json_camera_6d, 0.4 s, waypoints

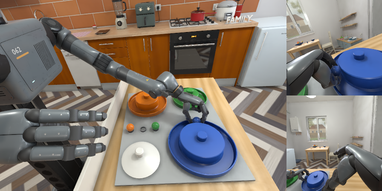R -116 54 259, 61 16 78, 79 -16 -59, 96, tips 17 -13 122, 29 106 123, 6 107 125, -18 107 121. L 235 108 637, 23 96 17, -92 16 35, 28, tips 17 -22 123, 25 -68 125, 6 -65 124, -14 -43 56. Camera 531, -10 -80 -59
{"right": {"position": [-0.116, 0.054, 0.259], "rotation": [-0.033, -0.975, 0.222, 0.790, -0.161, -0.591], "gripper": 0.096, "thumb": [0.017, -0.013, 0.122], "index": [0.029, 0.106, 0.123], "middle": [0.006, 0.107, 0.125], "ring": [-0.018, 0.107, 0.121]}, "left": {"position": [0.235, 0.108, 0.637], "rotation": [-0.311, 0.233, -0.922, -0.922, 0.160, 0.351], "gripper": 0.028, "thumb": [0.017, -0.022, 0.123], "index": [0.025, -0.068, 0.125], "middle": [0.006, -0.065, 0.124], "ring": [-0.014, -0.043, 0.056]}}

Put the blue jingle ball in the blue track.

{"right": {"position": [-0.116, 0.054, 0.259], "rotation": [-0.033, -0.974, 0.222, 0.790, -0.162, -0.591], "gripper": 0.096, "thumb": [0.017, -0.013, 0.122], "index": [0.029, 0.106, 0.124], "middle": [0.006, 0.107, 0.125], "ring": [-0.018, 0.107, 0.121]}, "left": {"position": [0.237, 0.119, 0.643], "rotation": [-0.310, 0.233, -0.922, -0.922, 0.161, 0.351], "gripper": 0.031, "thumb": [0.017, -0.021, 0.123], "index": [0.025, -0.070, 0.125], "middle": [0.006, -0.066, 0.124], "ring": [-0.013, -0.042, 0.056]}}
